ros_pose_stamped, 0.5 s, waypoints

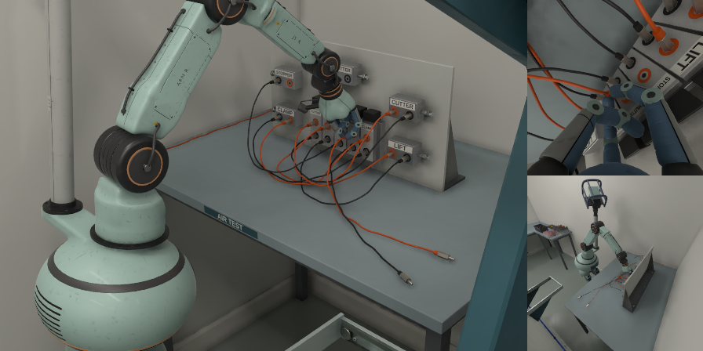R 607 -23 112, 44 3 -90, 89 7 44, 18, tips 0 28 100, 10 -6 140, -8 -7 140. Base. Camera -644 -1115 778, 59 68 -43, 74 -67 -4
pose: {position: {x: 0.6072, y: -0.0234, z: 0.1118}, orientation: {x: 0.660, y: 0.716, z: 0.166, w: 0.155}}
gripper: {position: 0.0181}
thumb: {thumb_x: 0.0000, thumb_y: 0.0281, thumb_z: 0.1004}
index: {index_x: 0.0104, index_y: -0.0062, index_z: 0.1398}
middle: {middle_x: -0.0085, middle_y: -0.0068, middle_z: 0.1397}
base: {forward: 0.0000, left: 0.0000, turn_left: 0.000}

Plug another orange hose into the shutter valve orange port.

pose: {position: {x: 0.6005, y: -0.0235, z: 0.1108}, orientation: {x: 0.662, y: 0.718, z: 0.159, w: 0.147}}
gripper: {position: 0.0008}
thumb: {thumb_x: 0.0000, thumb_y: 0.0282, thumb_z: 0.1009}
index: {index_x: 0.0003, index_y: 0.0014, index_z: 0.1378}
middle: {middle_x: 0.0007, middle_y: 0.0013, middle_z: 0.1378}
base: {forward: -0.0001, left: -0.0002, turn_left: 0.000}
